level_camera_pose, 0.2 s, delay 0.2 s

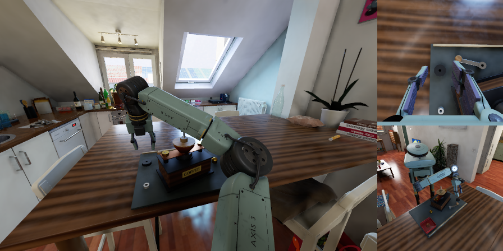R -186 249 476, -10 93 37, 96 -1 27, 54. Base. Head 13 19. Camera 352, 0 32 95, 100 0 0
R453562369490593537596499527054 B500500500 E500500

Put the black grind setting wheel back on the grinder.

R453573369490593536596500527054
